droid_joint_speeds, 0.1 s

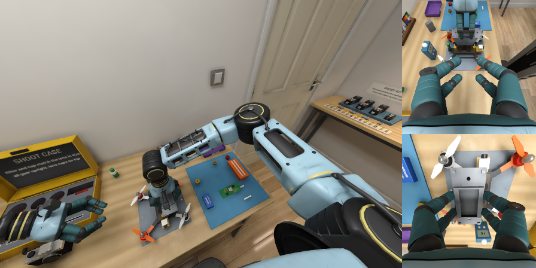R joints 90 18 -109 102 85 -71 -4, 399 -7 911, 1 1 -100, 2 100 1, 45, tips 19 -31 131, 19 31 131, -19 31 131, -19 -31 131. L joints 55 81 -73 113 131 -56 8, 393 193 991, -2 -79 -61, -100 2 0, 26, tips 19 21 131, 19 -21 131, -19 -21 131, -19 21 131. Torso joints 753. Base. Camera 130 -33 1461, 67 -32 -67, -42 -91 0

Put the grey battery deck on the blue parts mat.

[0.01, 0.71, -0.27, 0.60, -0.32, 0.16, -0.04, 0.73, 0.000, 0.000, 0.000, 0.000, 0.000, 0.000, 0.000, 0.000, 0.000, 0.000, 0.000, 0.000, -0.04, -0.01, -0.01, -0.03, 0.00, 0.02, -0.05, 0.77, 0.000, 0.000, 0.000, 0.000, 0.000, 0.000, 0.000, 0.000, 0.000, 0.000, 0.000, 0.000, 0.015, 0.000, 0.000, 0.00]
